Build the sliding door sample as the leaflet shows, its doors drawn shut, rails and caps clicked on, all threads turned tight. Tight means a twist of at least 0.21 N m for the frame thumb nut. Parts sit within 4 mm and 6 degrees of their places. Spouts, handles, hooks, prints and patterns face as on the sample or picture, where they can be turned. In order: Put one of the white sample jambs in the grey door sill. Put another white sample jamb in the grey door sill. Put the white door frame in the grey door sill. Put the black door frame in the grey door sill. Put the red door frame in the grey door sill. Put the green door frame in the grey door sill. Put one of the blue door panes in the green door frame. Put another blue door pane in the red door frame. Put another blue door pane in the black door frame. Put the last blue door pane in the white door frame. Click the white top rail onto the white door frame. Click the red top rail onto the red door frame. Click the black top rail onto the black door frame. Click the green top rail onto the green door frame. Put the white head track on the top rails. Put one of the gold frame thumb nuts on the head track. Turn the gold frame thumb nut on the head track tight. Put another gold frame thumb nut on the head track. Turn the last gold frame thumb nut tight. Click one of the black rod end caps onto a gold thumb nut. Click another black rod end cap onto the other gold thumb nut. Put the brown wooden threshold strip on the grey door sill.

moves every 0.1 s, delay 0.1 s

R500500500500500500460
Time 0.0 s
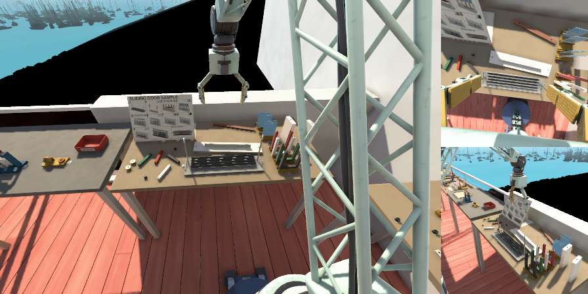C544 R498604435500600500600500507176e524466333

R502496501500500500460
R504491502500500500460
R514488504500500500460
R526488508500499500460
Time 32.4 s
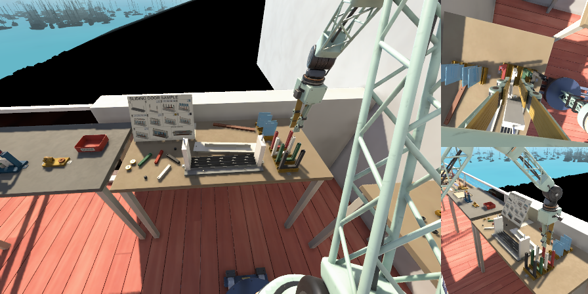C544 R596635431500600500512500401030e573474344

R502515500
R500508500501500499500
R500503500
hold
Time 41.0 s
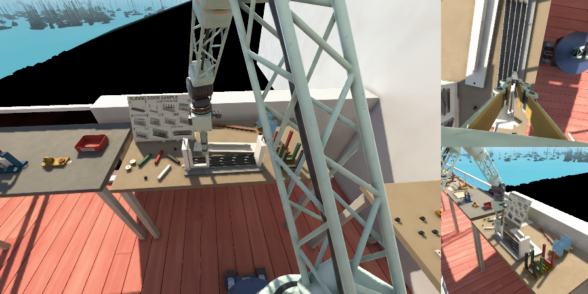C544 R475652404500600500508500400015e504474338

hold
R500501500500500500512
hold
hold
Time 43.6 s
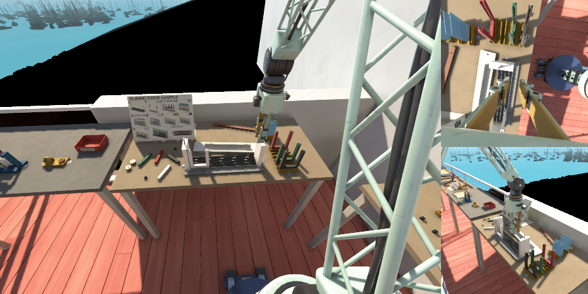C544 R546629404498600501508501400030e547457323

R555502499
R555503500
R555504500
R555506500
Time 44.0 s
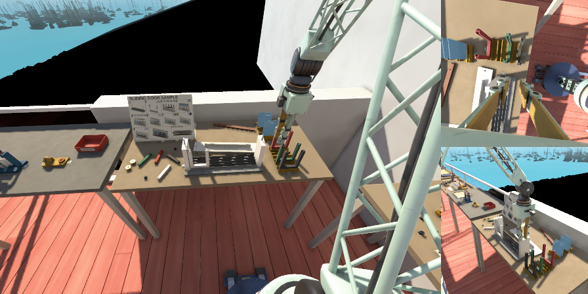C544 R570629403498600501508501400030e560458323

R554509499499501498500
R550514499
R544519500
R530522500500500497500
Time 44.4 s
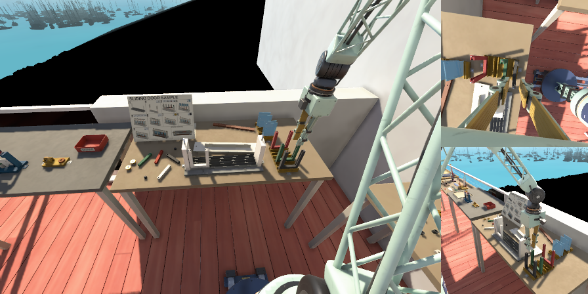C544 R593633403497600500507500400030e572461326

R516521500
R505516500
R501510500
hold
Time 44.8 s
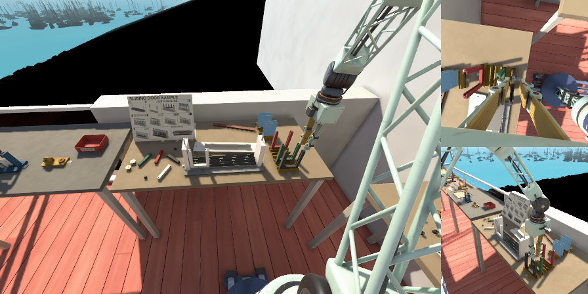C544 R602641403499600500507500400030e578466331

hold
hold
hold
R500501500
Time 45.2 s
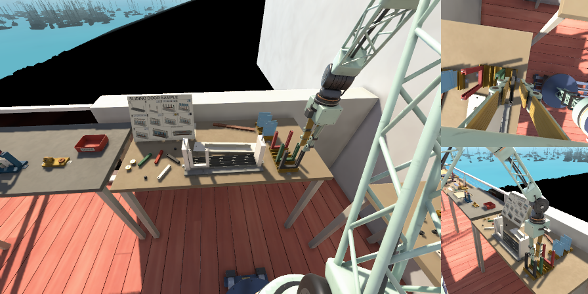C544 R602642403500600500507500400030e578466332

hold
hold
hold
R500504500
R499509501
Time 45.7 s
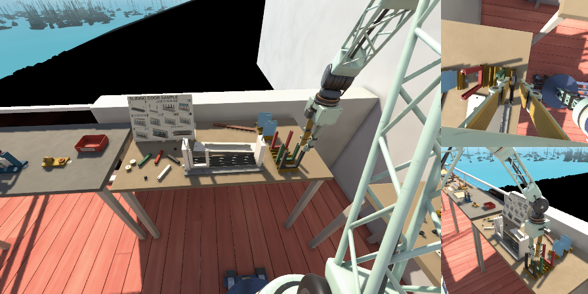C544 R602642403500600500507500400030e578466332

R499513501
R500514501
R500515501
R500515500
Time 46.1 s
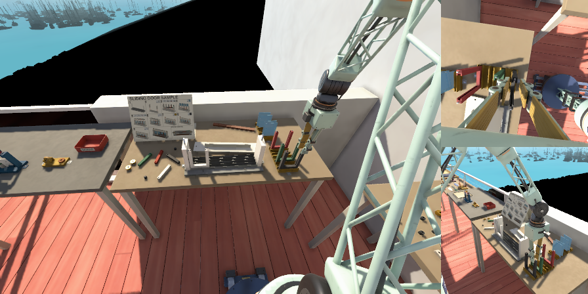C544 R602648404500600500507500400030e579469336

R500512500
R500508500
R500505499
hold
